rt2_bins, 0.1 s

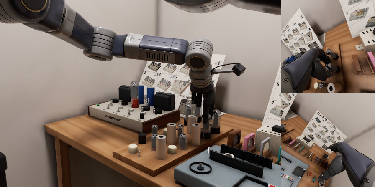R 481 -314 332, 0 0 -100, 100 0 0, 96, tips 15 -12 123, 21 106 124, 4 106 125, -13 107 122, -28 104 102. L 577 41 88, 0 0 -100, -93 -37 0, 23, tips 15 -27 124, 23 -64 125, 6 -64 125, -10 -40 63, -21 -39 56. Base. Camera -147 -355 342, 71 67 -22, 69 -73 0

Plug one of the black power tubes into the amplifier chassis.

0 128 128 128 128 128 128 0 128 128 128 128 128 128 128 128 128 128 128 128 128 128 128 128 128 132 128 128 128 234 128 128 128 128 128 128 128 128 128 128 128 128 128 128 127 128 128 128
